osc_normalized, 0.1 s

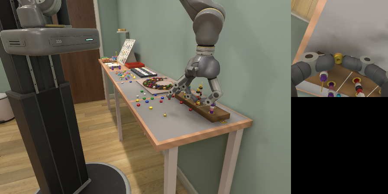R 561 228 887, -4 1 -100, -98 22 4, 10, tips 0 -19 158, 30 112 166, 0 14 160, -30 113 166. Base. Camera 693 -368 1138, -49 79 -36, 86 51 -3

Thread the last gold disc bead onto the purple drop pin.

[0.062, 0.082, 0.056, -0.003, -0.006, 0.062, 1.00, 0.000, 0.000, 0.000, 0.000, 0.000, 0.000, 0.000, 0.000, 0.000, 0.000, 0.000, 0.000, 0.000, 0.000, 0.000]
